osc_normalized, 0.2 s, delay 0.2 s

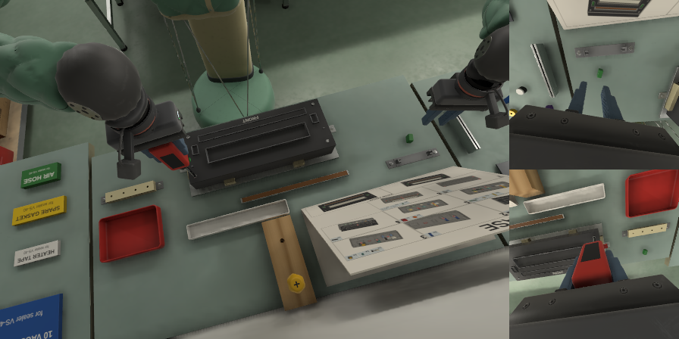R 770 38 226, -1 0 -100, 27 -96 0, 42. L 661 636 103, 0 0 -100, -8 -100 0, 28. Camera 975 240 665, -34 -7 -94, 1 100 -8

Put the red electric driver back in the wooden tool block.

[-0.004, -0.003, 0.025, 0.000, 0.000, 0.000, 0.42, 0.000, 0.000, 0.000, 0.000, 0.000, 0.000, 0.50]
